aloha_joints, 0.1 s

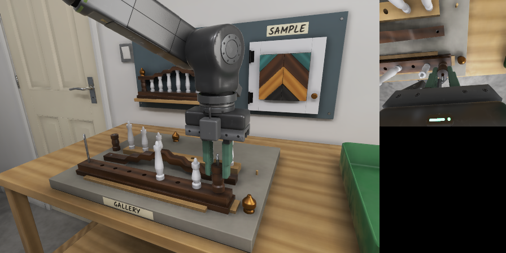R joints 49 21 96 0 63 -26, 279 -350 110, 0 0 -100, -40 -92 0, 24. Torso joints 384. Camera -130 -328 327, 95 7 -30, 5 -100 -5
[0.854, 0.373, 1.674, 0.002, 1.095, -0.448, 0.22, 0.384]

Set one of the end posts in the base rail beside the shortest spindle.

[0.854, 0.373, 1.674, 0.002, 1.096, -0.448, 0.35, 0.384]
